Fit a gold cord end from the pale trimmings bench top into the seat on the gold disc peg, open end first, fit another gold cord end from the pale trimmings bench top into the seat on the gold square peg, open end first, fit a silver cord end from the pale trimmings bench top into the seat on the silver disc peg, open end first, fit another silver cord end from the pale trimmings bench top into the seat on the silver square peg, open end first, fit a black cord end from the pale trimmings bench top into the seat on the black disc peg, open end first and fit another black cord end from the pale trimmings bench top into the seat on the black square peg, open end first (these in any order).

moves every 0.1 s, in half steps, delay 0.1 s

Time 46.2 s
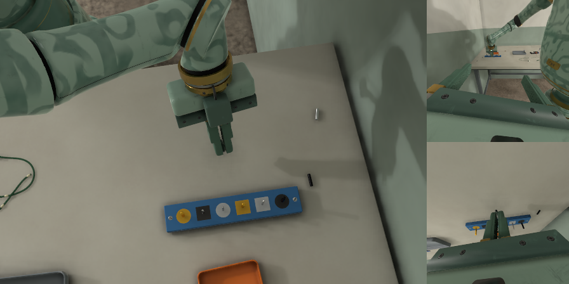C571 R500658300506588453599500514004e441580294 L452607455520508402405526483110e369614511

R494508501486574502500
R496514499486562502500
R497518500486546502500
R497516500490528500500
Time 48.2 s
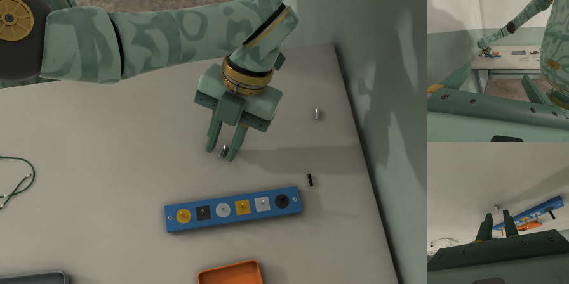C571 R499662300475582449590500457024e450588308 L452607455520508402405526483110e369614511

R500498500
hold
R498496499508500496500
R498490499520500490500
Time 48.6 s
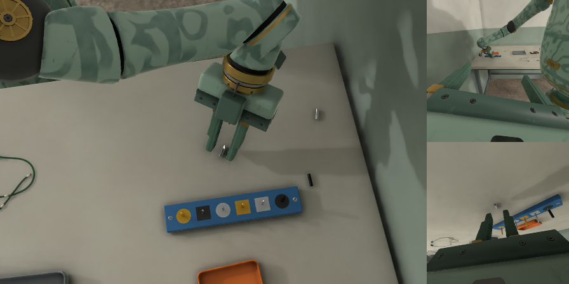C571 R499661300476582449590500457024e450588307 L452607455520508402405526483110e369614511

R497486498537500483500
R497484498553500474500
R496486495568500468500
R498488496576500463500
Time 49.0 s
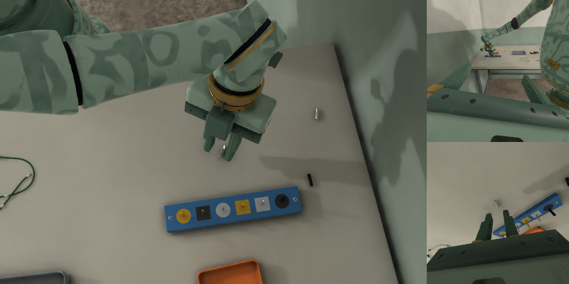C571 R499659300488596476590500457024e442582296 L452607455520508402405526483110e369614511

R501490498577500462500
R503490500576500463500
R504492498566502466500
R504496495554502470500
